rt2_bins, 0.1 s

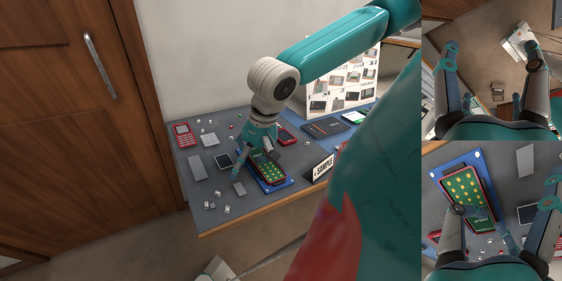R 250 -340 838, -1 -4 -100, 100 4 -1, 20, tips 0 -17 111, 96 0 108, 0 16 111, -96 0 109. L 452 199 1199, 0 0 -100, 0 -100 0, 126, tips 0 73 123, 73 0 123, 0 -73 123, -73 0 123. Base. Head -45 43. Camera 135 -59 1162, 52 -52 -68, -71 -71 0

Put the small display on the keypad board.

0 136 134 128 129 128 164 148 128 127 129 128 128 128 128 129 129 128 128 128 128 128 128 128 128 128 0 128 128 128 128 128 128 128 128 128 128 128 128 128 128 128 128 128
